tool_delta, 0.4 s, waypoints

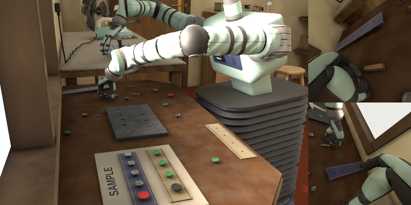R -176 242 1337, 0 100 0, -64 0 -77, 81, tips 13 -10 103, 18 89 104, 3 90 105. L -182 396 1124, 0 100 0, 82 0 -57, 2, tips 15 -28 91, 15 -50 92, 5 -36 62. Base. Camera 406, 0 34 94, 100 0 0

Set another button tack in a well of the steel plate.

R500500500500500500500t500500500 L500501497500500500498t500497498i500504498m500500497 B500500500
